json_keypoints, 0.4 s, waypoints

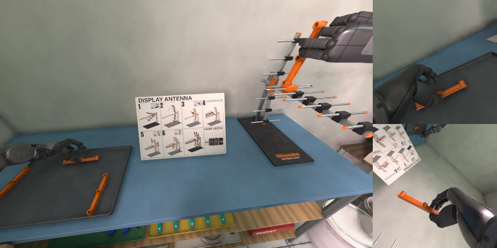R 557 -227 479, 97 23 0, -23 97 1, 8, tips 15 35 124, 23 58 125, 6 59 125, -10 43 56, -22 41 51. L 494 589 37, 23 -20 -95, -94 -29 -17, 34, tips 15 -22 124, 24 -71 126, 7 -72 125, -10 -40 66, -22 -40 59. Base. Head 9 29. Camera 143 15 517, 80 13 -58, 15 -99 -2
{"right": {"points": [439.8, -253.7, 479.6, 559.9, -240.3, 479.4, 553.5, -212.8, 479.5], "thumb": [14.5, 35.4, 123.8], "index": [23.3, 58.5, 124.9], "middle": [5.7, 58.8, 125.0], "ring": [-10.3, 42.8, 55.6], "little": [-22.1, 41.5, 50.6]}, "left": {"points": [465.9, 613.2, 150.8, 468.6, 581.4, 31.9, 519.5, 597.3, 41.2], "thumb": [15.1, -22.1, 124.3], "index": [24.0, -70.7, 125.6], "middle": [6.7, -71.7, 125.3], "ring": [-9.6, -40.1, 65.5], "little": [-21.7, -39.6, 59.0]}, "base": [0.0, 0.0, 0.000], "head": [0.151, 0.500]}

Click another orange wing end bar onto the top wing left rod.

{"right": {"points": [439.8, -253.8, 479.9, 559.0, -237.0, 479.1, 554.6, -217.5, 479.4], "thumb": [16.3, 49.1, 119.5], "index": [22.6, 51.5, 122.6], "middle": [5.5, 52.7, 121.2], "ring": [-10.6, 42.3, 56.1], "little": [-21.7, 41.5, 50.5]}, "left": {"points": [476.8, 617.8, 153.7, 472.4, 595.6, 33.9, 513.3, 608.5, 37.7], "thumb": [15.5, -31.0, 123.3], "index": [23.0, -65.0, 124.6], "middle": [5.7, -67.1, 124.3], "ring": [-9.6, -40.1, 65.4], "little": [-20.7, -39.6, 58.0]}, "head": [0.149, 0.498]}
